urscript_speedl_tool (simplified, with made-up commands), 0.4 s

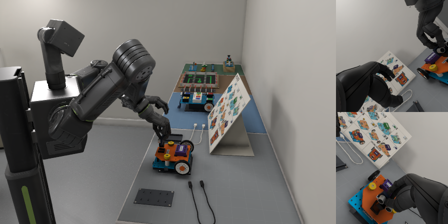R -29 519 997, 7 100 -2, 100 -7 -7, 3, tips 13 31 104, 20 47 105, 6 45 105, -9 36 47, -18 36 43. L -39 499 1182, 54 83 -16, -79 56 23, 44, tips 12 -11 104, 20 -67 105, 6 -68 106, -8 -34 56, -18 -33 50. Base. Camera 645, -1 38 92, 100 1 0

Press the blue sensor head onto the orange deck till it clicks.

right: speedl(in_tool([0.000, -0.002, 0.001, 0.01, 0.00, 0.00]), a=5)
right: rq_move(255)
right: set_thumb([0.000, 0.000, 0.000])
right: set_index([0.000, 0.000, 0.000])
right: set_middle([0.000, 0.000, 0.000])
right: set_ring([0.000, 0.000, 0.000])
right: set_little([0.000, 0.000, 0.000])
left: speedl(in_tool([0.001, 0.000, -0.001, 0.00, 0.00, 0.00]), a=5)
left: rq_move(118)
left: set_thumb([0.000, 0.000, 0.000])
left: set_index([0.000, 0.000, 0.000])
left: set_middle([0.000, 0.000, 0.000])
left: set_ring([0.000, 0.000, 0.000])
left: set_little([0.000, 0.000, 0.000])
set_base([0.000, 0.000, 0.000])
